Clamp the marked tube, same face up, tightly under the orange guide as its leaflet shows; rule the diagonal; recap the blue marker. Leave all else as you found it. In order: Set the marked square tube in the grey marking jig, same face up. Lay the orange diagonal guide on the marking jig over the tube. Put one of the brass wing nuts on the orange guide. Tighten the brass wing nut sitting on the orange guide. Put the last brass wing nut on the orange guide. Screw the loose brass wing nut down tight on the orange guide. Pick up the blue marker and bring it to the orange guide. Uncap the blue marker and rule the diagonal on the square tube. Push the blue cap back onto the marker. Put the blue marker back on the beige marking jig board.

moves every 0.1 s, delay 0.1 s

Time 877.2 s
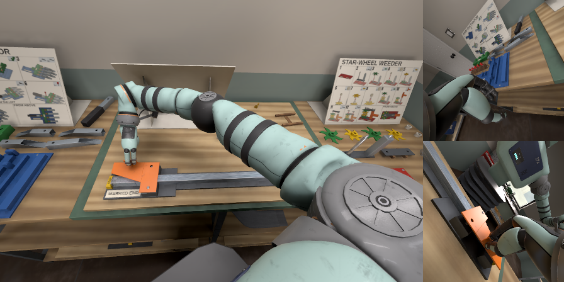C549 R443616326486597478520481404000t513536603i518546605m504545605e504562324 L382600260500600500570500428032t513483605i518439606m503438606e381563170 E467544

R501500500
R501500500t505533479m501483488
R501499499
R501500498
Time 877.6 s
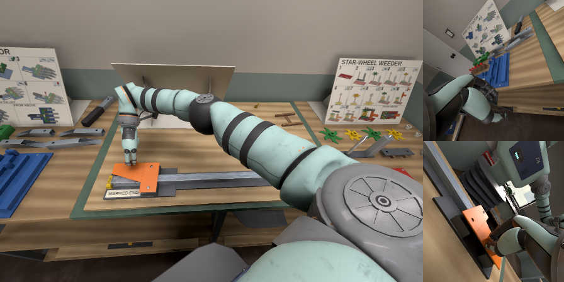C549 R443617326486597478520481404000t514536603i518546605m503545605e503562323 L382600260500600500570500428032t513483605i518439606m503438606e381563170 E467544

R501500498
R502500498
R503502499
R503504501
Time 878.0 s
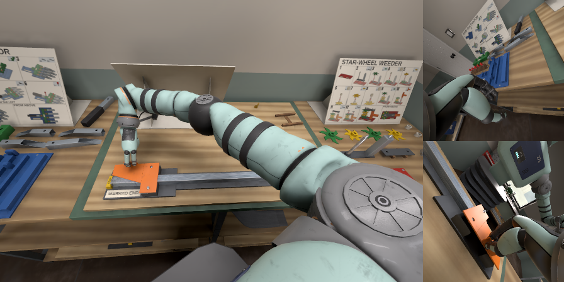C549 R443618326486597478521481404000t513535603i518545605m503545605e503563323 L382600260500600500570500428032t513483605i518439606m503438606e381563170 E467544

R502504501
R501502500
R502500500
hold
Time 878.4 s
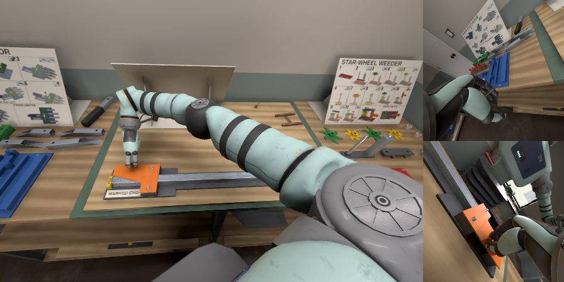C549 R443620326486597478521481404000t514535603i518545605m503545605e501564321 L382600260500600500570500428032t513483605i518439606m503438606e381563170 E467544

Rm502484490
hold
R502500500t503530483i498475485m502488493
Rt502525487i499483491m501487491
Rt500506499i500503501m503485482
